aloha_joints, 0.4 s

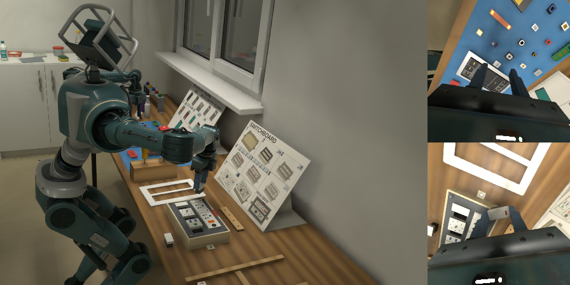R joints 113 69 -121 123 -82 76 -77, 358 -278 96, -6 8 -99, 80 61 0, 44. L joints 114 102 -111 120 -93 95 -47, 299 457 117, 0 -1 -100, 91 41 0, 48. Torso joints 272. Base. Camera -203 -1465 814, 42 82 -38, 90 -42 9
[1.996, 1.783, -1.941, 2.099, -1.617, 1.655, -0.816, 0.44, 1.965, 1.203, -2.107, 2.140, -1.439, 1.329, -1.349, 0.40, 0.272, 0.000, 0.000, 0.000]

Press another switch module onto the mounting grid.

[1.996, 1.782, -1.941, 2.100, -1.618, 1.655, -0.815, 0.44, 2.046, 1.661, -2.066, 2.346, -1.513, 1.511, -0.995, 0.30, 0.272, 0.000, 0.000, 0.000]
